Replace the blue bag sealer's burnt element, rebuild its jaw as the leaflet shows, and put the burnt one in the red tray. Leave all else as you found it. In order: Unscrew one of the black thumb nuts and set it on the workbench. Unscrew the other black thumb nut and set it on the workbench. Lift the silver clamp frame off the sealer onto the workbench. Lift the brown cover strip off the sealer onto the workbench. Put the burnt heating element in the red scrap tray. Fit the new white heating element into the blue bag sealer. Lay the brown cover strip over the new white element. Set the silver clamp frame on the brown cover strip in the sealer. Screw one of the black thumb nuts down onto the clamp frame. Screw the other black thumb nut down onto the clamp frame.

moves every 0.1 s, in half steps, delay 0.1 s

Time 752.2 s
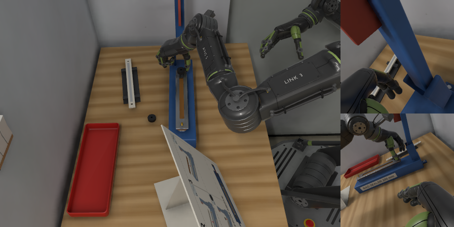C551 R583678452476547415406511532096t515488623i521606624m504606625r487607622l472604602e682695490 L494688454500600500590500457060t520494625i524418626m506419625r490460566l478461560e534645369

L479496498t495491499
L477496489t493490499
L482496479t491492499
L489498471t489495499
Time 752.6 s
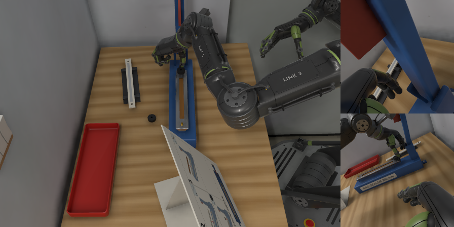C551 R583678452476547415406511533096t515488623i521606624m504606625r487607622l472604602e682695490 L491688455500600500590500457053t523487624i524418626m506419625r490460566l478461560e534645371

L500500470t489501500
L513502473t491506500
L521502482t494509501
L527500490500502500500t498511501
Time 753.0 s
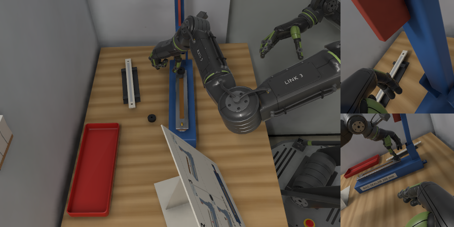C551 R583678452476547415406511532096t515488623i521606624m504606625r487607622l472604602e682695490 L489688450500600500590500457044t512478623i524418626m506419625r490460566l478461560e534644366

L527498503500512500500t501508501
L526498516500524500500t504507501
L521498522500520500500t505504500
L515496524t507501500
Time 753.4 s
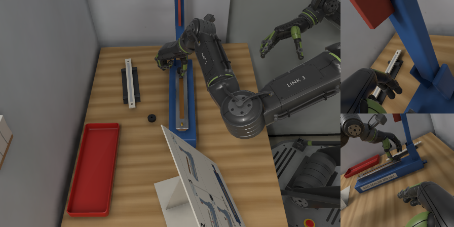C551 R583678452476547415406511532096t515488623i521606624m504606625r487607622l472604602e682695490 L494688450500600500586500449056t508490624i524418626m506419625r490460566l478461560e535644363

L512488521t509499500e493494515
L513480511500500500500t509495501
L512474499500510500500t507493501
L510478490500524500500t502495500
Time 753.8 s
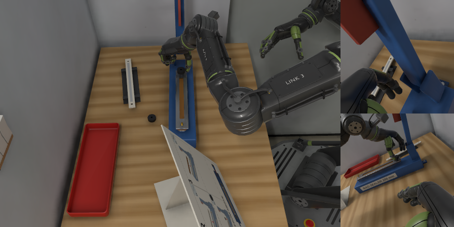C551 R583678452476547415406511532096t515488623i521606624m504606625r487607622l472604602e682695490 L497686454500600500584500446059t515492624i524418626m506419625r490460566l478461560e534643366

L508484487501530502500t499498500
L508492487500532500500t497499500
L508496487500532500500
L508498487500532500500
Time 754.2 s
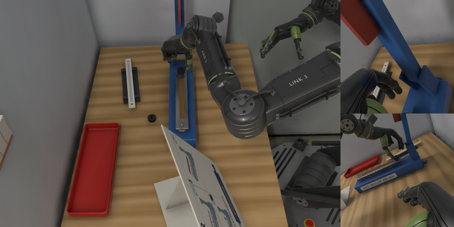C551 R583678452476547415406511532096t515488623i521606624m504606625r487607622l472604602e682695490 L498683451500600500571500430054t516488624i524418626m506419625r490460566l478461560e535640361

L509498486500532500500
L509498486500532500500
L506498491500522500500
hold
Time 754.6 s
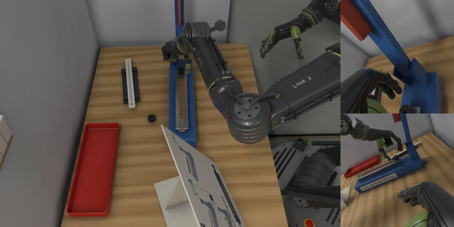C551 R583678452476547415406511532096t515488623i521606624m504606625r487607622l472604602e682695490 L500683449499600500552500415054t515488625i524418626m506419625r490460566l478461560e536639356

L503496500
hold
hold
hold
L499504498502484499500
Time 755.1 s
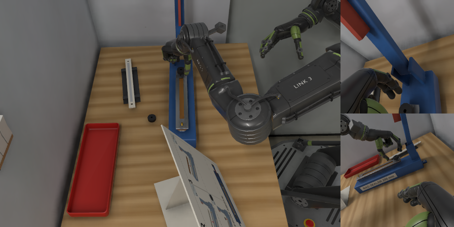C551 R583678452476547415406511532096t515488623i521606624m504606625r487607622l472604602e682695490 L500683448500600500549500413054t515488625i524418626m506419625r490460566l478461560e536638356

L493510497502468499500
L492514496500462500500
L494512495500462500500
L492512499500462500500
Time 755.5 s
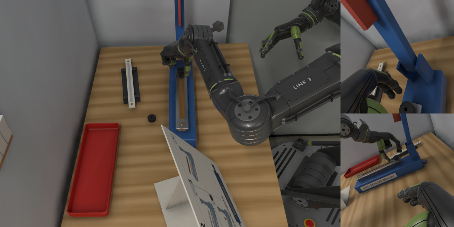C551 R583678452476547415406511532096t515488623i521606624m504606625r487607622l472604602e682695490 L498686447500600501567500426054t515488625i524418626m506419625r490460566l478461560e537640356

L488510504498460501500
L486506508498460501500
L487500512500464500500
L496496518500474500500
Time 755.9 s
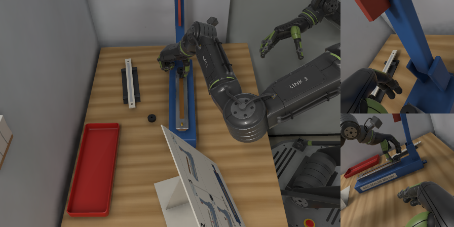C551 R583678452476547415406511532096t515488623i521606624m504606625r487607622l472604602e682695490 L495688448500600500586500449054t515488625i524418626m506419625r490460566l478461560e536643360

L505496521500486500500
L506496525t504497500
L502496526t505494500e493500525
L493496525t506492500e492496523
